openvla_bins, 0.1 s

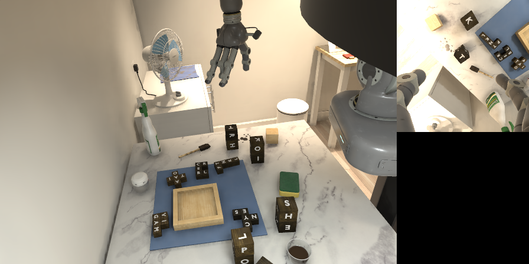R 135 -221 979, 13 83 54, -64 48 -60, 117, tips 0 -74 176, 30 121 160, 0 66 178, -30 121 160. Camera 721, -12 -83 -54

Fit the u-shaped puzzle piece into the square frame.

122 142 129 132 151 144 168 128 130 128 128 128 128 128 126 128 128 128 128
